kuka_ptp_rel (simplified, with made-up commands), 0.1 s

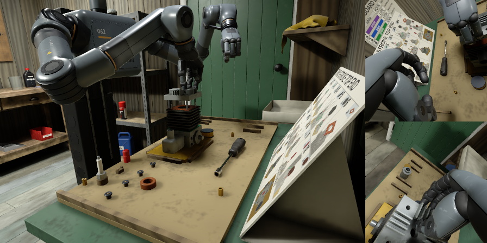R joints 45 35 -37 121 76 -93 -15, 449 3 209, -2 -15 -99, -4 99 -15, 22, tips 16 28 123, 25 66 124, 6 67 124, -13 42 56. L joints 29 53 -5 123 81 -90 -7, 518 195 284, 0 0 -100, -55 84 0, 10, tips 18 -28 107, 26 -65 109, 6 -44 75, -13 -40 67. Torso joints 671. Base. Camera 848 -650 301, -53 81 -26, 84 54 -5

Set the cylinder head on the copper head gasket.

R: PTP_REL {A1 -0.25, A2 -0.07, A3 -0.35, A4 -0.01, A5 -0.39, A6 0.28, A7 -0.08}
R: GRIP(7.9)
L: GRIP(10.2)
